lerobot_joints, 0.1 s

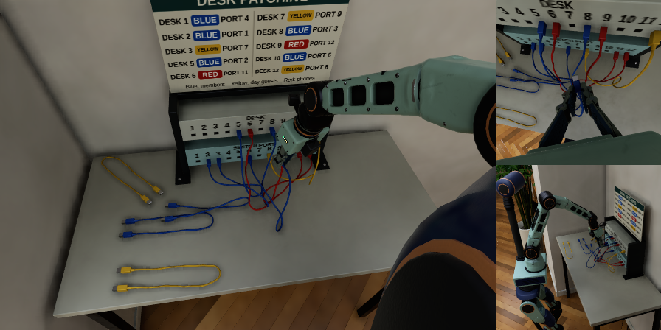R joints 5 19 22 111 -2 34 -15, 526 152 212, 26 18 -95, 52 -85 -2, 13. Torso joints 402. Base. Camera -2 252 820, 64 -1 -77, 1 -100 2
{"j1.pos": 5.3, "j2.pos": 18.6, "j3.pos": 22.2, "j4.pos": 111.4, "j5.pos": -1.5, "j6.pos": 33.8, "j7.pos": -15.2, "grip.pos": 9, "t1.pos": 402.2, "forward.pos": 0.0, "left.pos": 0.0, "turn_left.pos": 0.0}

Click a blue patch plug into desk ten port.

{"j1.pos": 3.3, "j2.pos": 20.1, "j3.pos": 17.8, "j4.pos": 106.4, "j5.pos": -3.4, "j6.pos": 36.4, "j7.pos": -7.2, "grip.pos": 0, "t1.pos": 402.2, "forward.pos": 0.1, "left.pos": 0.0, "turn_left.pos": 0.0}
